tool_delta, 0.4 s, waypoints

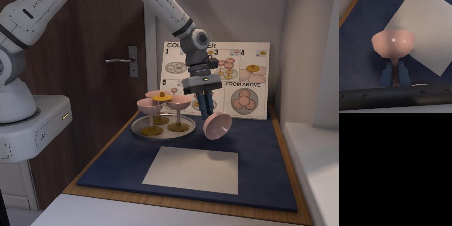R 110 315 809, 16 93 -32, -89 0 -46, 11. Camera 422, -1 35 94, 100 2 0

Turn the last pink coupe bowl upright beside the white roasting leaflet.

R507420535502550498498
